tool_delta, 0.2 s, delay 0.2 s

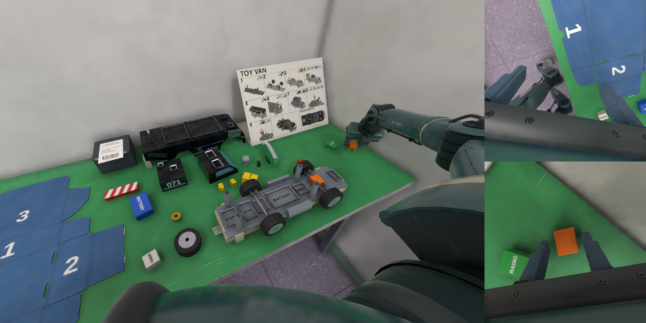R 458 490 641, 11 88 46, 97 -1 -23, 49. L -456 320 2, 0 100 -1, 8 1 100, 110. Base. Head -25 43. Camera 517, 0 68 73, 100 0 0

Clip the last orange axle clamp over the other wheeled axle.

R500500500500500500452 L500500500
